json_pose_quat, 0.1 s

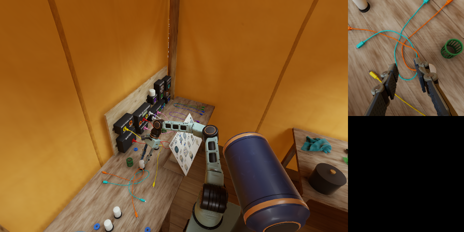R 535 -226 155, 18 47 -86, 94 -35 1, 35. Base. Camera 57 454 1184, 29 -73 -61, -91 -40 5
{"arm": {"position": [0.535, -0.226, 0.155], "rotation": [0.146, -0.793, -0.550, -0.217], "gripper": 0.035}, "base": [0.000, 0.000, 0.000]}

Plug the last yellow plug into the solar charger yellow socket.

{"arm": {"position": [0.494, -0.202, 0.125], "rotation": [0.173, -0.694, -0.675, -0.183]}}
